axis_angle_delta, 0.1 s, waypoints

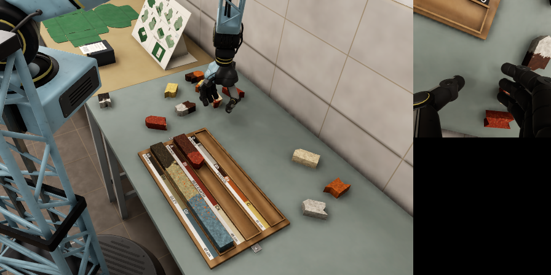R 591 -314 92, 0 2 -100, 37 93 2, 62, tips 0 -44 176, 30 42 178, 0 41 178, -30 41 178. Base. Camera -418 -575 889, 70 21 -69, 33 -94 4

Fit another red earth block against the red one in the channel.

position: 8.4 -0.4 -0.1; rotation: 0.00 -0.02 1.00 36.7; gripper: 6.3; thumb: 0.0 0.0 0.0; index: 0.0 0.0 0.0; middle: 0.0 0.0 0.0; ring: 0.0 -0.1 0.0
base: 0.0 0.0 0.0
